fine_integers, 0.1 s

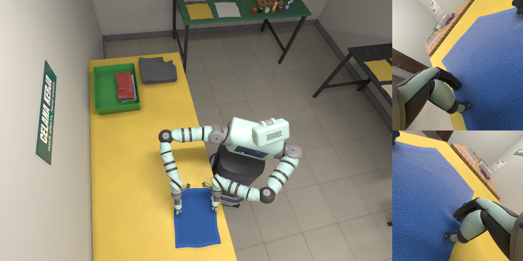R 510 -347 15, 0 1 -100, 95 33 0, 36, tips 13 15 105, 18 63 106, 4 63 105. L 436 -139 15, 0 0 -100, -95 -32 0, 36, tips 13 -15 104, 18 -63 105, 4 -63 105. Base. Camera 806 -298 1532, -50 -4 -87, -24 97 9
51047,-34700,1515,-18220,-25544,-66,3599,1282,1451,10474,1789,6308,10585,354,6314,10524,43561,-13949,1464,-25527,18252,-5,3611,1271,-1452,10404,1766,-6345,10538,384,-6300,10504,0,0,0

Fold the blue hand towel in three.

51045,-34805,1326,-18203,-25524,-34,2599,1282,1922,10470,1789,5595,10580,354,5802,10524,43455,-13990,1228,-25562,18283,56,2785,1274,-1771,10447,1765,-5835,10536,384,-5885,10510,-4,3,2
